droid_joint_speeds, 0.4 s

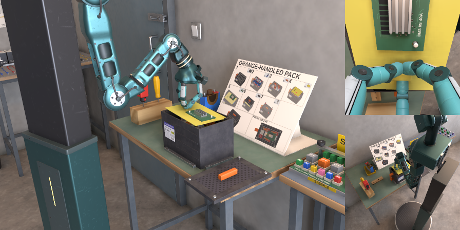R joints 24 -2 133 -11 -97 -162, 347 -131 174, -3 9 -100, -69 72 8, 6, tips 0 -6 149, 5 3 150, -18 10 151. Torso joints 822. Base. Camera -684 -940 630, 71 61 -35, 63 -77 -7

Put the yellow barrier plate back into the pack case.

[0.02, -0.04, -0.04, 0.00, 0.10, 0.00, 0.81, 0.000, 0.000, 0.000, 0.000, 0.000, 0.000, 0.000, 0.000, 0.000, 0.000, 0.000, 0.000, 0.000]
